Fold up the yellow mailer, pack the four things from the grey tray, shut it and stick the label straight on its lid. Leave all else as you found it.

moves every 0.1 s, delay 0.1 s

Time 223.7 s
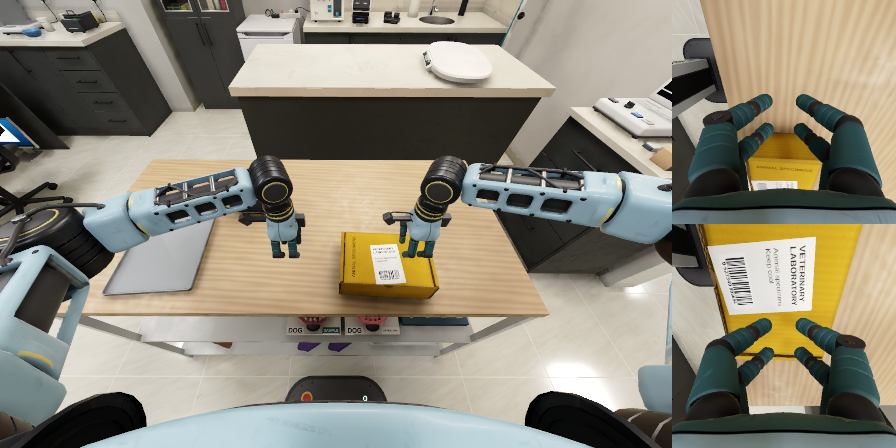C553 R544623324500600501501499600024t519480631i519520631m481520631r481480631e604548278 L467624324500600499501501600024t519520631i519480631m481480631r481520631e400566287 E500552

B506524501
hold
hold
hold
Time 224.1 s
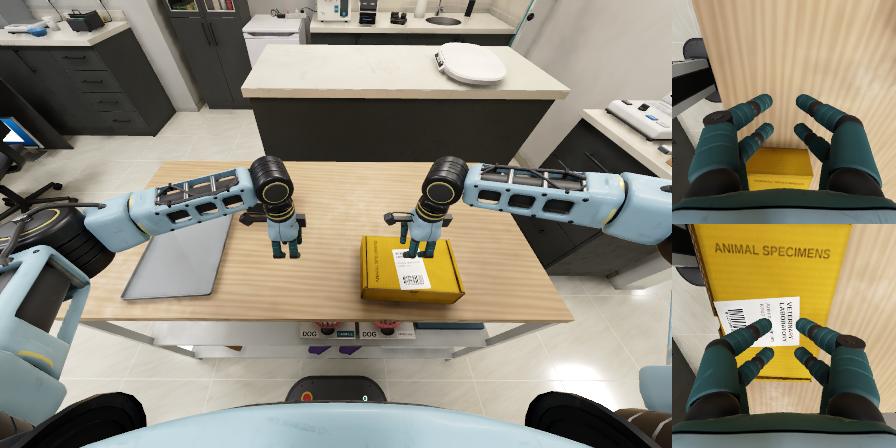C553 R545623323500600501501499600024t519480631i519520631m481520631r481480631e605548278 L468624324501600499501501600024t519520631i519480631m481480631r481520631e402566287 E500552

hold
hold
hold
hold
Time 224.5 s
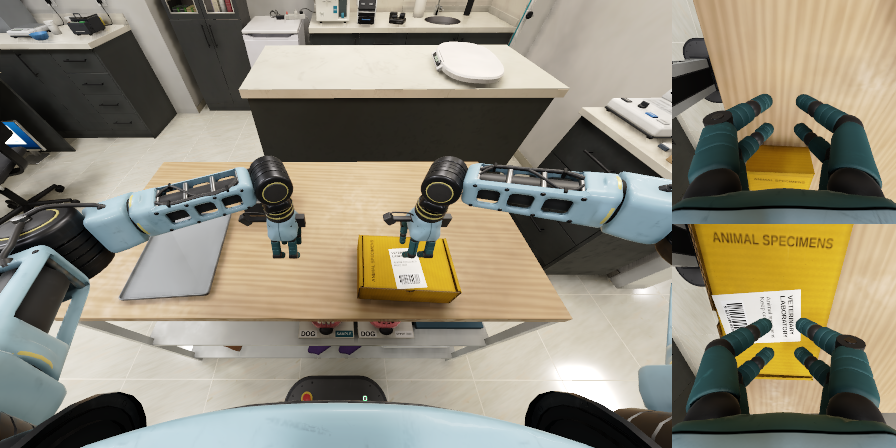C553 R544623324500600501501499600024t519480631i519520631m481520631r481480631e602548279 L466623324500600500501500600024t519520631i519480631m481480631r481520631e399566288 E500552

hold
hold
L477502492502499500500
L452505486503499500500
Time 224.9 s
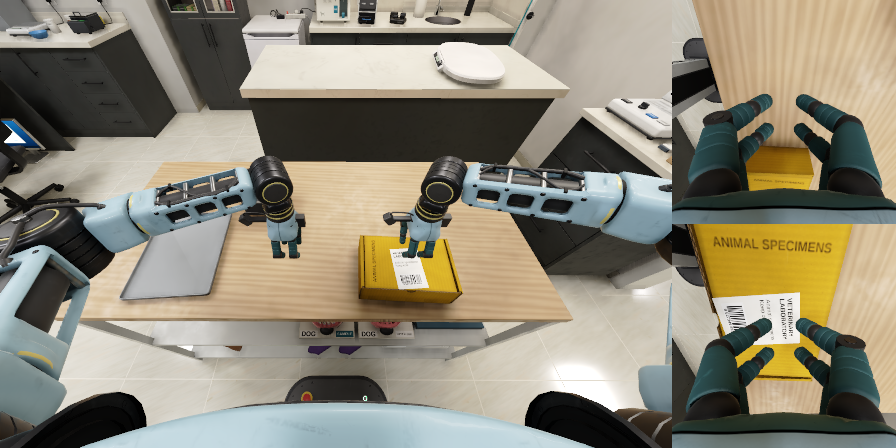C553 R544623324500600501501499600024t519480631i519520631m481520631r481480631e603548278 L466624324500600500501500600024t519520631i519480631m481480631r481520631e399566288 E500552

L432507480505498500500
L426508477505498500500
L425508477505497501500
L426508477505498501500
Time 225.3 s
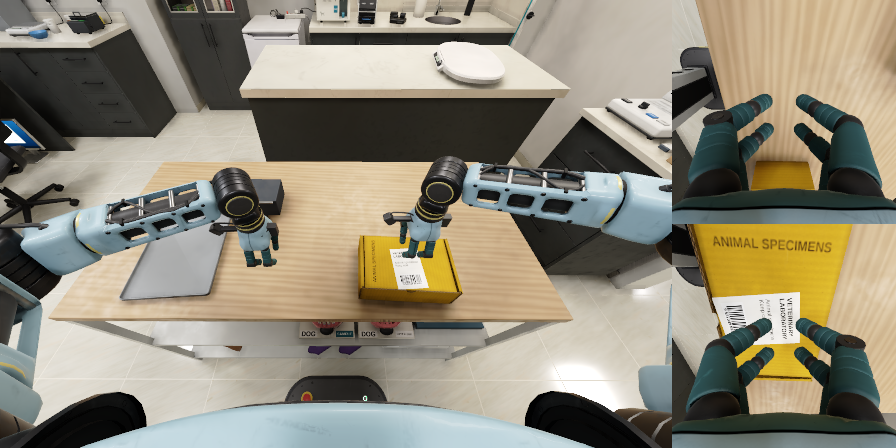C553 R544623324500600501501499600024t519480631i519520631m481520631r481480631e603548278 L449625319500600505499495600024t519520631i519480631m481480631r481520631e385565275 E500552

L427508478505498501500
L428509477505498501500
L429515478504497501500
L431523479504498501500
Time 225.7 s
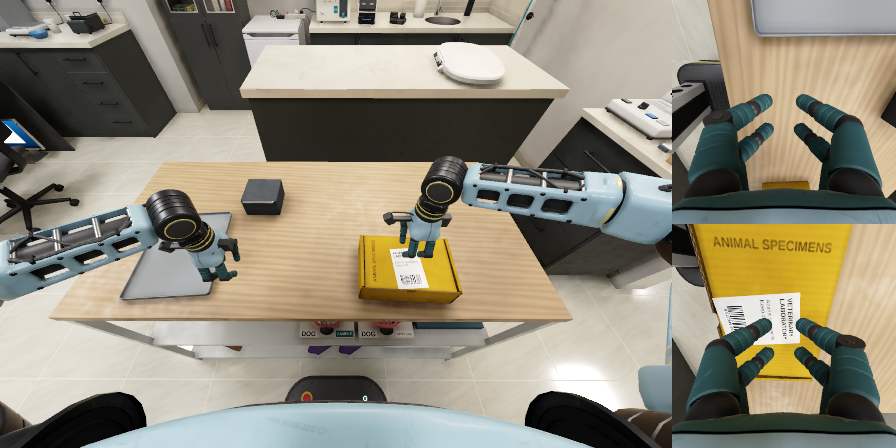C553 R544623324500600501501499600024t519480631i519520631m481520631r481480631e603548279 L425628313500599510496490599024t519520631i519480631m481480631r481520631e371559254 E500552

L438535481
L447543484
L465535489
L481520493
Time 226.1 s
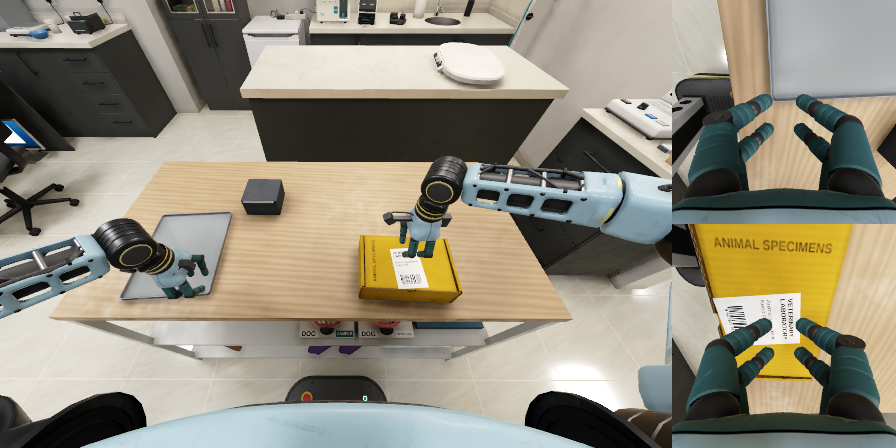C553 R544623324500600501501499600024t519480631i519520631m481520631r481480631e603548279 L404638307500599514495486599024t519520631i519480631m481480631r481520631e368554240 E500552

hold
hold
L501499499
hold
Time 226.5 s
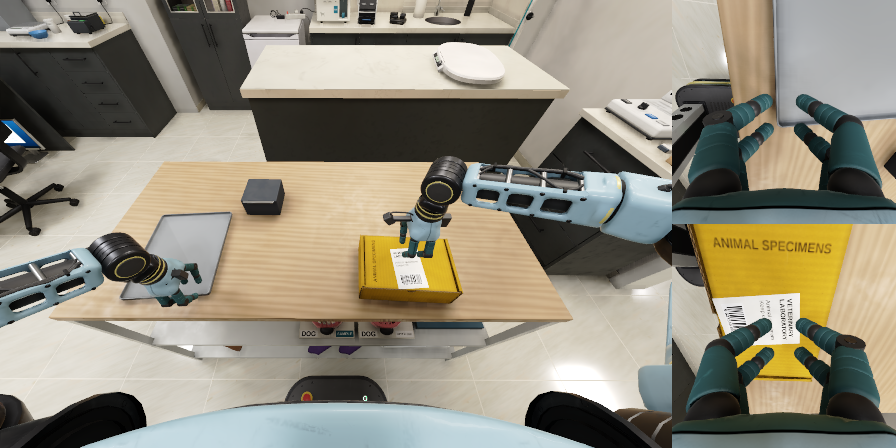C553 R544623324500600501501499600024t519480631i519520631m481520631r481480631e603548279 L399644306499599514495486599024t519520631i519480631m481480631r481520631e368553238 E500552

hold
hold
L501499500
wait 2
L501508498t500497499i500505499m500504499r500496499
L500516497t500494498i500510497m500509497r500491497
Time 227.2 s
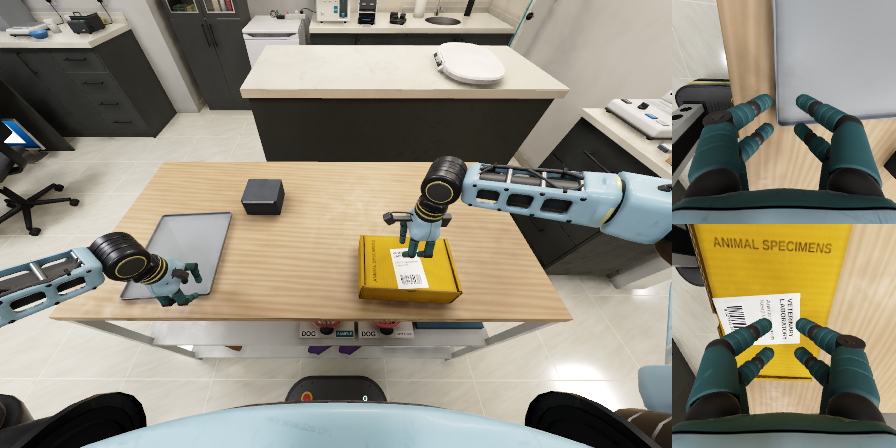C553 R544623324500600501501499600024t519480631i519520631m481520631r481480631e603548279 L399644306499599514495486599024t519520631i519480631m481480631r481520631e368554238 E500552

L500521496t500498499i500504499m500503499r500496499
L500519497t500496499i500507498m500507498r500493498
L500513498t500498501i500502501m500501501r500498501
hold
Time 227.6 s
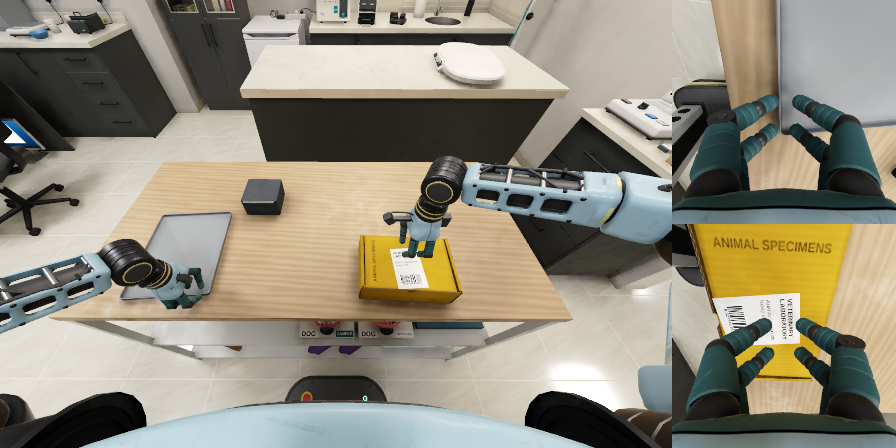C553 R544623324500600501501499600024t519480631i519520631m481520631r481480631e603548279 L399649305499599514495486599013t519516630i519487630m481486629r481514630e368555240 E500552

Lt500498502i500497502m500501502r500499502
Lt500497501i500497501m500502501r500497501
Lt500495500m500504500r500496500
Lt500494500m500505500r500495500
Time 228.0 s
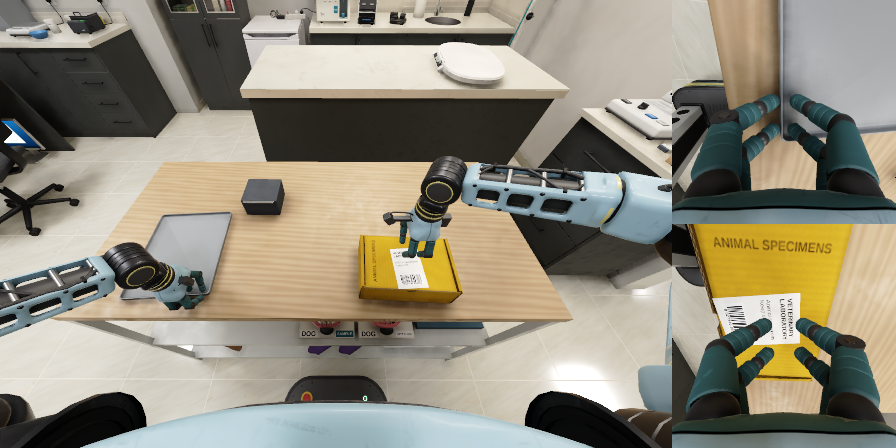C553 R544623324500600501501499600024t519480631i519520631m481520631r481480631e603548279 L399651305499599514495486599010t519513631i519487631m481488631r481512631e368556240 E500552

Lt500494500m500500501r500495500
Lt500495500m500499500r500495500
Lt500495498i500509497m500508497r500493497
Lt500490494i500520491m500520490r500484491
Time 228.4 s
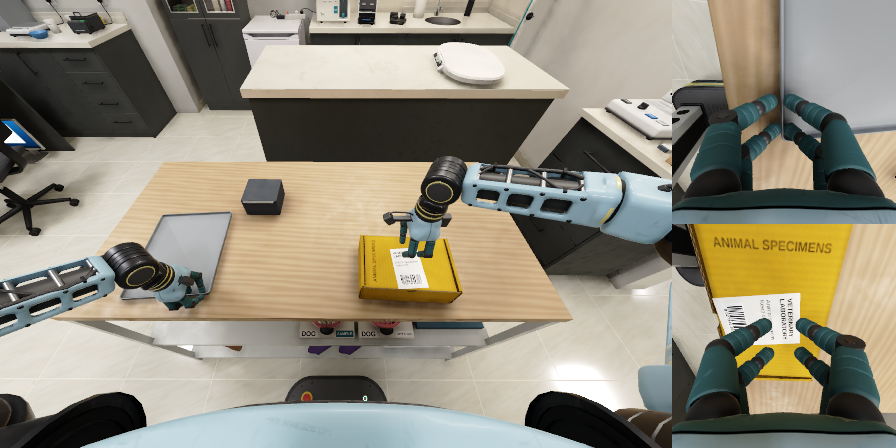C553 R544623324500600501501499600024t519480631i519520631m481520631r481480631e603548279 L399651305499599514495486599005t519507632i519485631m481489632r481507631e368556240 E500552

Lt500485490i500527485m500529483r500476484
L501499501t500485490
L501497511i500522487
L501497522t500486492i500522488
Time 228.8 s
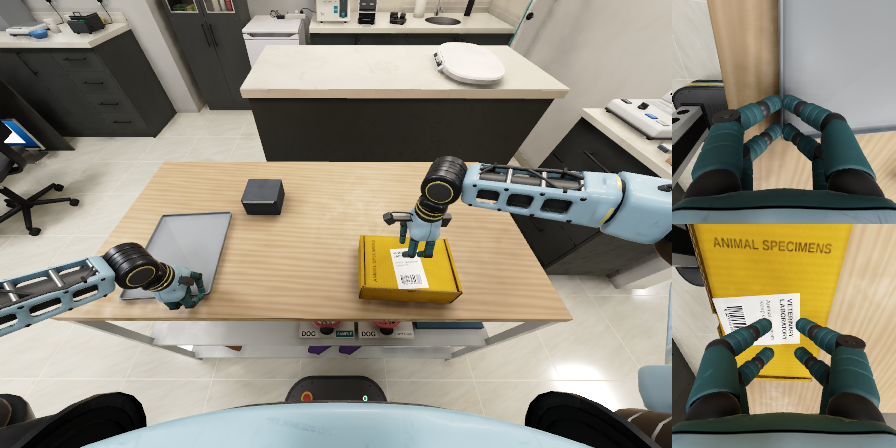C553 R544623324500600501501499600024t519480631i519520631m481520631r481480631e603548279 L399651305499599514495486599000t519504630i519491629m481491631r481505630e368556240 E500552

L500497535
L500498544
L501498549e511514536
L501498550501499500500e513513537
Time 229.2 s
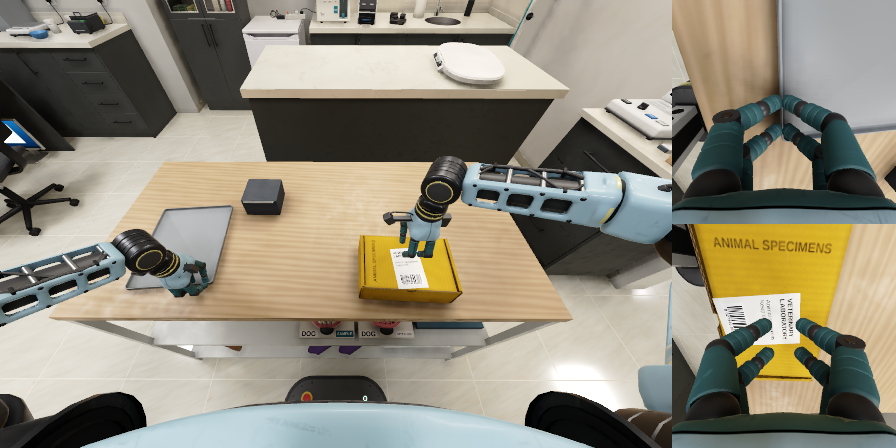C553 R544623324500600501501499600024t519480631i519520631m481520631r481480631e603548279 L399651315499599513495487599000t519504629i519491629m481492630r481505630e370560247 E500552

L501498550e516512540
L501498549
L501498545
L501498539
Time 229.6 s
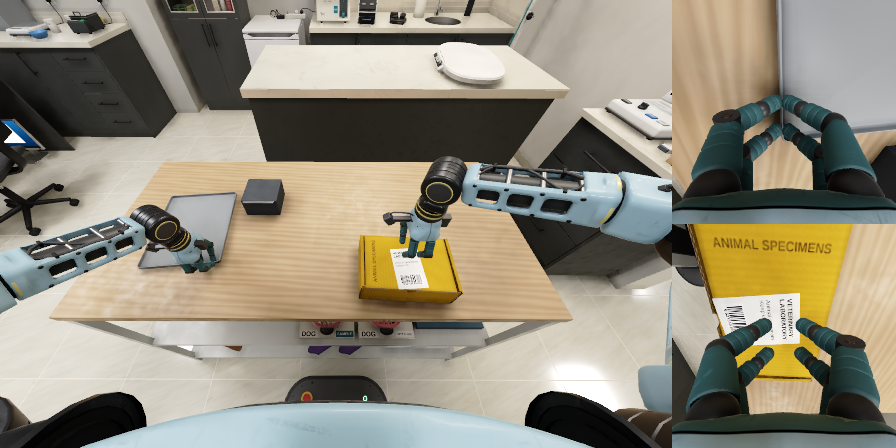C553 R544623324500600501501499600024t519480631i519520631m481520631r481480631e603548279 L399651331500599513494487599000t519504629i519491629m481492630r481505630e374564259 E500552

L501498525
Lt500490495i500517491m500520489r500482489
L500498503t500496499i500506498m500507497r500493497
Lt500501500i500499500m500499500r500501500
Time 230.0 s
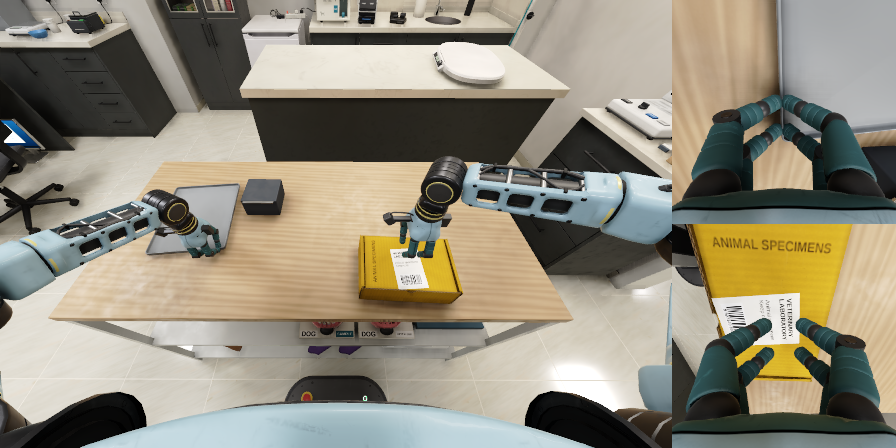C553 R544623324500600501501499600024t519480631i519520631m481520631r481480631e603548278 L399651341500599513494487599000t519504629i519491629m481492630r481505630e379566266 E500552

Lt500503500i500497500m500497500r500503500
Lt500505500i500495500m500495500r500505500
L501499499t500509500i500492500m500493500r500509500
Li500494501m500495500
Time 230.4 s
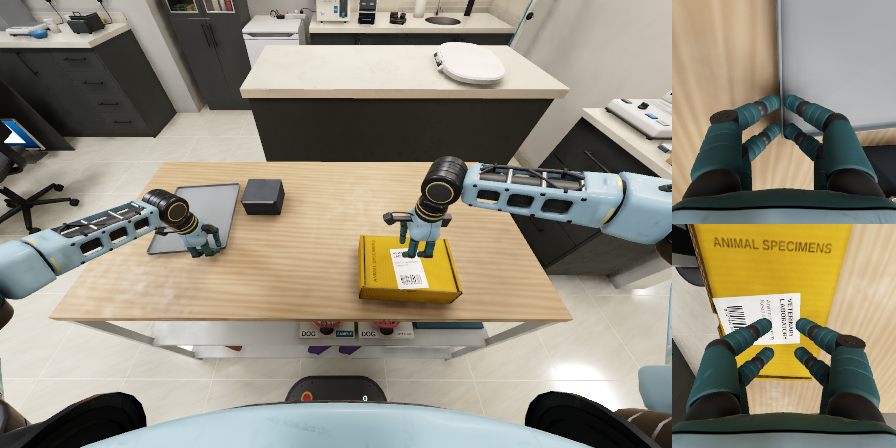C553 R544623324500600501501499600024t519480631i519520631m481520631r481480631e603548279 L399651342499599514494486599004t519508630i519488630m481488631r481508631e379566266 E500552

Lt500505501i500499501m500498500
L500497499i500501501
L500488499
L500474499t500507500i500494500m500493500r500507500
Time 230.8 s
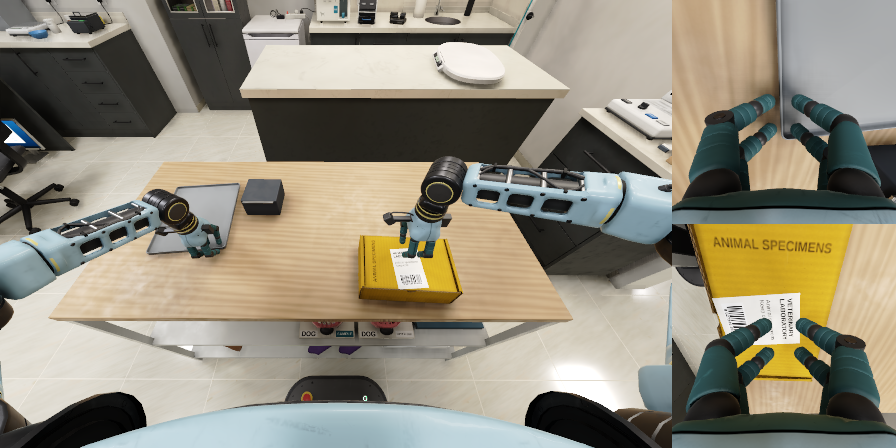C553 R544623324500600501501499600024t519480631i519520631m481520631r481480631e603548279 L399650342499599514494486599016t519515631i519484631m481484631r481516631e379566266 E500552

L501453496t500512500i500488500m500488500r500512500
L501439489t500511500
L500443467
L500458448
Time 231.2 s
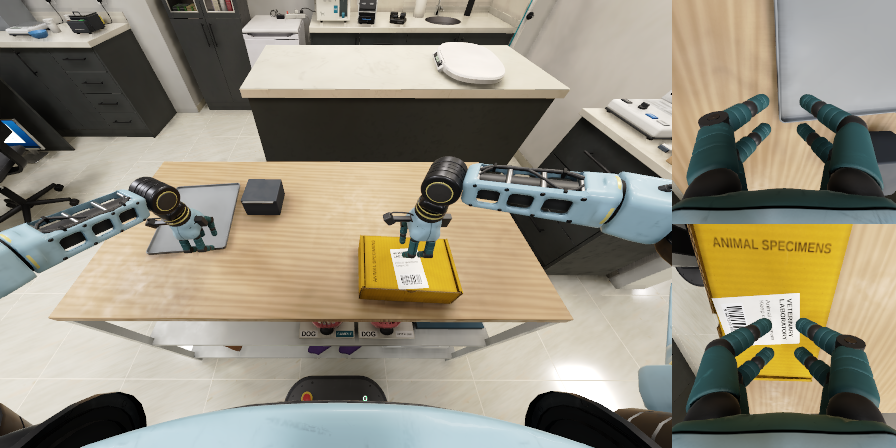C553 R544623324500600501501499600024t519480631i519520631m481520631r481480631e603548278 L399638341499599515494485599034t519525631i519475631m481475631r481525631e376562263 E500552

L500477452
L501490469
L501497488
hold
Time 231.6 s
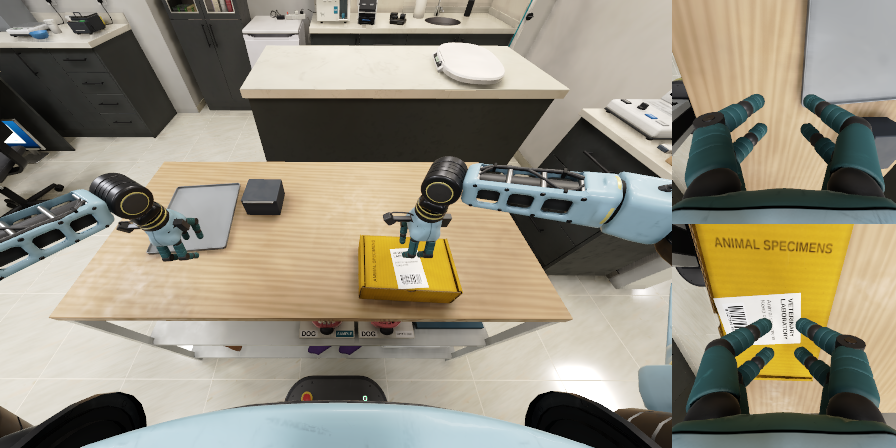C553 R544623324500600501501499600024t519480631i519520631m481520631r481480631e603548279 L399627328499599515494485599040t519528631i519472631m481472631r481528631e370556251 E500552

hold
hold
hold
hold
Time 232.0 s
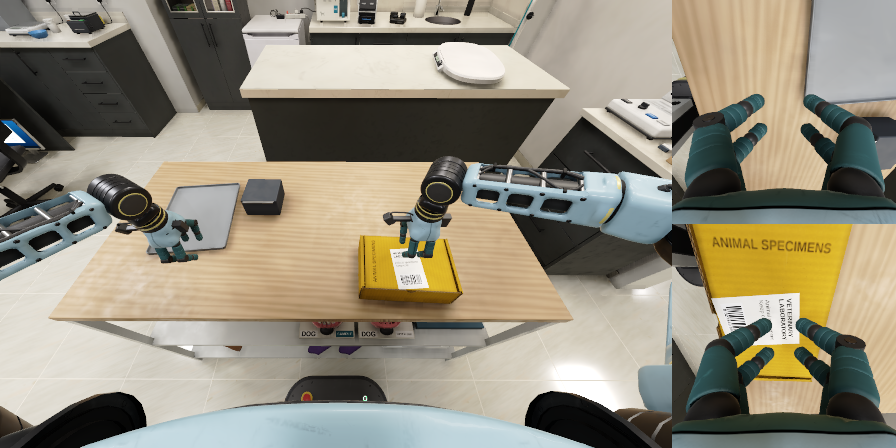C553 R544624324500600501501499600024t519480631i519520631m481520631r481480631e603548278 L399628327499599514494486599040t519528631i519472631m481472631r481528631e370556250 E500552

L500499497
hold
hold
hold
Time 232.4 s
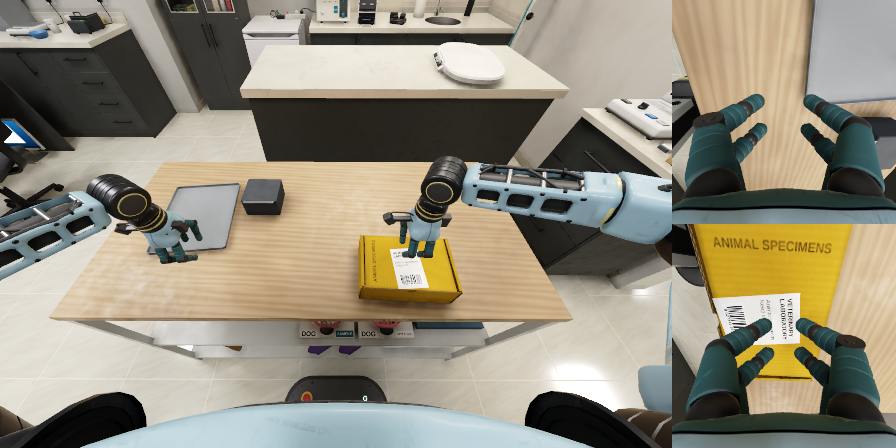C553 R544623324500600501501499600024t519480631i519520631m481520631r481480631e603548279 L399628327499599514494486599040t519528631i519472631m481472631r481528631e370556250 E500552

R515490491t500496500i500504500m500504500r500495500
R530480483t500487500i500513500m500513500r500487500
R542472476r500487500
R546470473
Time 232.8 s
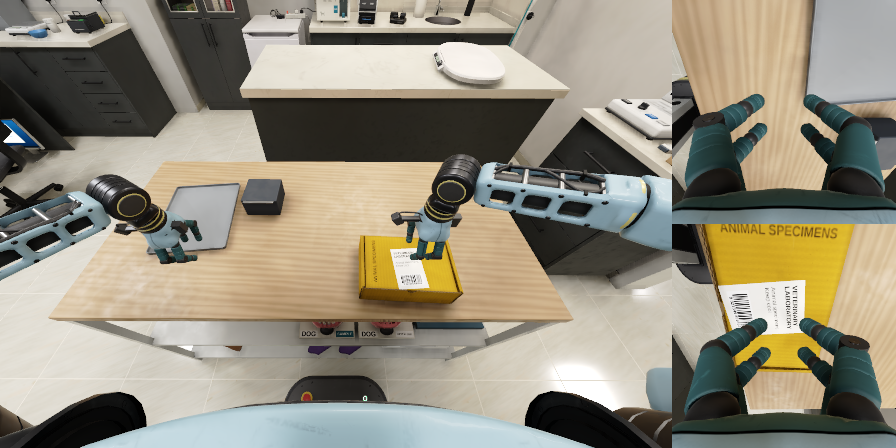C553 R549620321500600501501499600038t519472632i519527632m481527631r481473631e607548275 L399628327500599514494486599040t519528631i519472631m481472631r481528631e370556249 E500552

R546469472
R544471475
R531479482
hold
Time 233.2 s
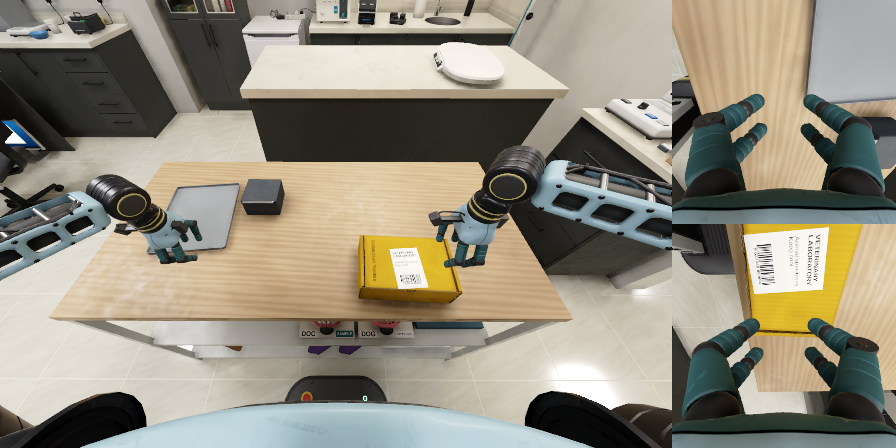C553 R564610313499600502501498600049t519467631i519533631m481533631r481467631e616547259 L399627327499599514494486599040t519528631i519472631m481472631r481528631e370556250 E500552

hold
hold
R500499499
hold
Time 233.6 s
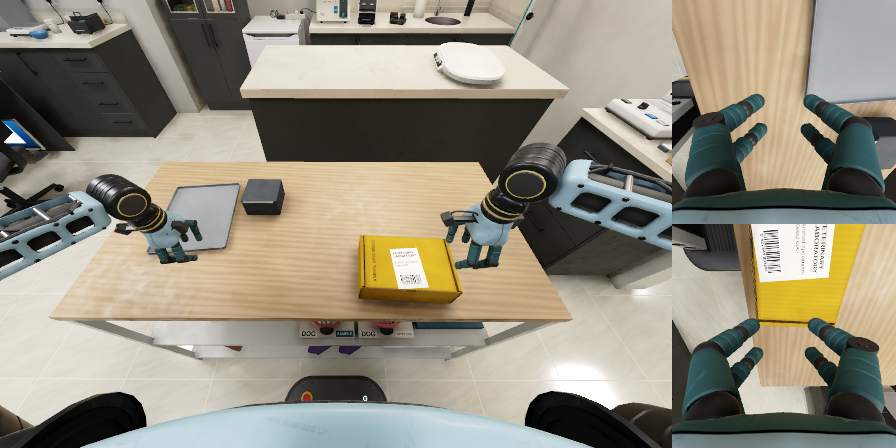C553 R566609311500600501501499600050t519467631i519533631m481533631r481467631e618547255 L399628327499599514494486599040t519528631i519472631m481472631r481528631e370556250 E500552

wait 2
R501499498
hold
R501499498
hold
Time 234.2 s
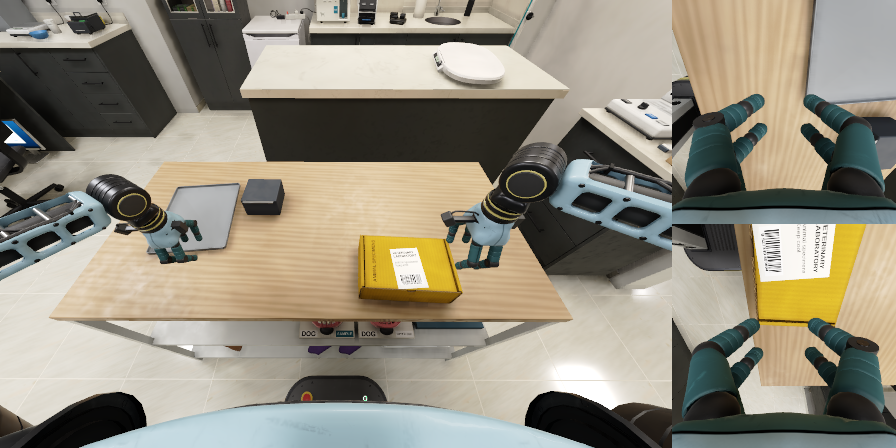C553 R566608311500600501501499600050t519467631i519533631m481533631r481467631e618547254 L399627327499599514494486599040t519528631i519472631m481472631r481528631e370556250 E500552

hold
hold
hold
hold
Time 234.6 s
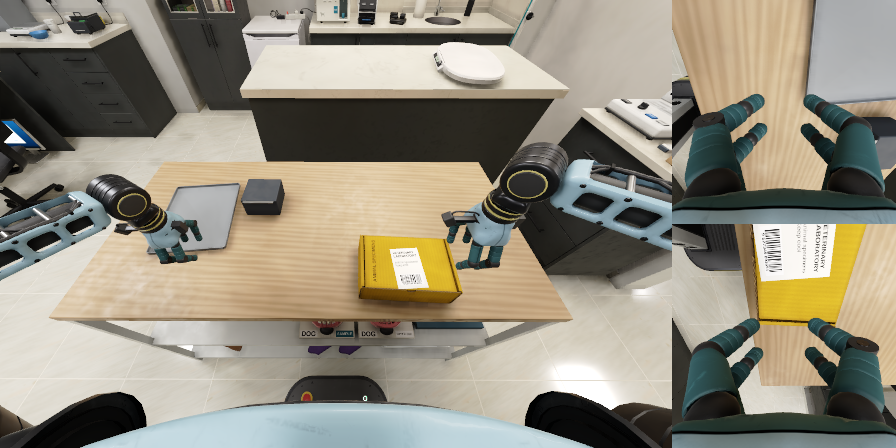C553 R566608311500600501501499600050t519467631i519533631m481533631r481467631e618547254 L399627327499599514494486599040t519528631i519472631m481472631r481528631e370556250 E500552

hold
hold
hold
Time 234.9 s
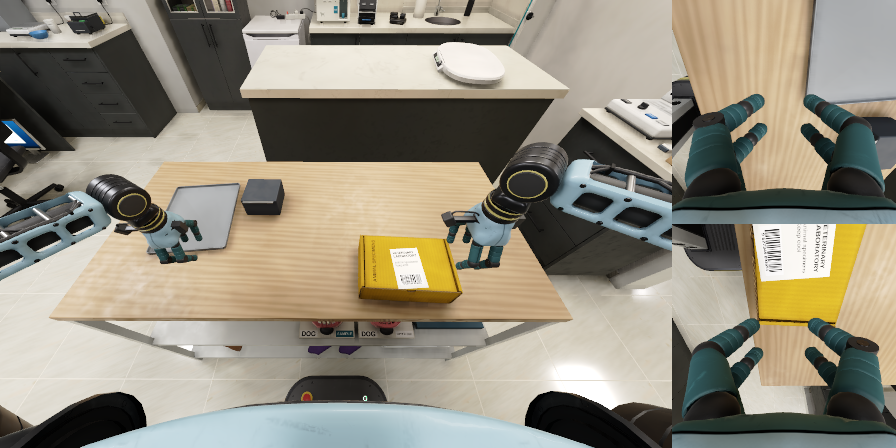C553 R566608311500600501501499600050t519467631i519533631m481533631r481467631e618547254 L399627327499599514494486599040t519528631i519472631m481472631r481528631e370556250 E500552

hold
hold
hold
hold
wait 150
done
